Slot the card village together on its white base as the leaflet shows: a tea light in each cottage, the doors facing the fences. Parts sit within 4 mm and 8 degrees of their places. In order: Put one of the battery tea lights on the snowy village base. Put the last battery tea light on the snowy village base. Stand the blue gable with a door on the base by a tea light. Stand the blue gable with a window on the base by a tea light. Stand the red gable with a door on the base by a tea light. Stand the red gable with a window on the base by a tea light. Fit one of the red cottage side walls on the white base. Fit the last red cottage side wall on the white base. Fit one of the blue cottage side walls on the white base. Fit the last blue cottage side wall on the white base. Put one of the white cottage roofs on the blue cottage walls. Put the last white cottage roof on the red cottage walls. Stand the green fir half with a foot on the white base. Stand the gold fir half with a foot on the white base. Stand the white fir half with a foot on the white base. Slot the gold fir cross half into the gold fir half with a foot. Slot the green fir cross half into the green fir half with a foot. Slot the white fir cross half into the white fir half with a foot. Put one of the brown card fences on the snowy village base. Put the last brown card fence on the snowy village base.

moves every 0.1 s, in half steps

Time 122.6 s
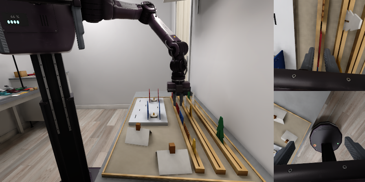C516 R458496313500600500411500454110e386391328 L549573418500600500599500488022e514447453

L498516502
L496510502
hold
hold
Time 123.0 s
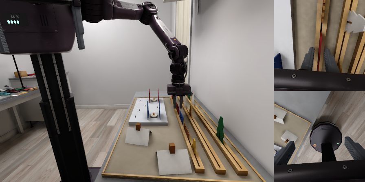C516 R458496313500600500411500454110e386391328 L549576418500600501599500488022e515448452

L498498500500500500478
hold
hold
hold
hold
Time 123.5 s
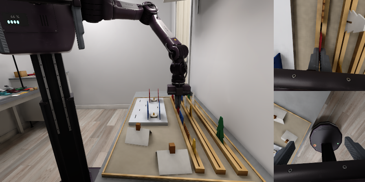C516 R458496313500600500411500454110e386391328 L549576418500600501599500488002e515448451

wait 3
L498496500500500500520
hold
L498498502
hold
hold
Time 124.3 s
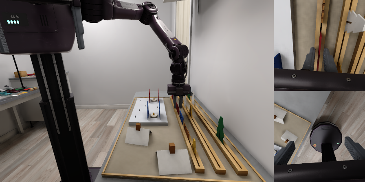C516 R458496313500600500411500454110e386391328 L550576418500600501599500488022e515448451

L496498500
L496492500
L498480500
L498474500
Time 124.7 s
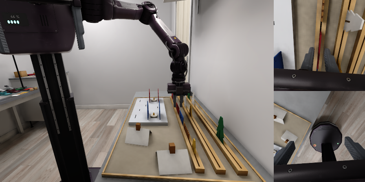C516 R458496313500600500411500454110e386391328 L550574418500600501599500488022e514448452

L496472502
L498474502
L498480502
L498488500
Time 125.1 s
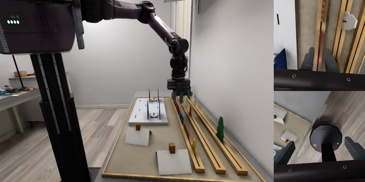C516 R458496313500600500411500454110e386391328 L549569418500600501599500488022e512446455

hold
hold
L496510500
L496522500498498498500
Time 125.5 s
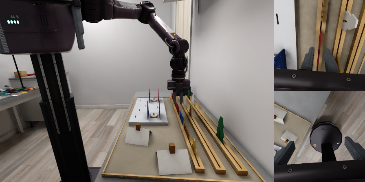C516 R458496313500600500411500454110e386391328 L549571418500600500599500489022e512446455

L496526500
L498522500
L498516500
L498510500
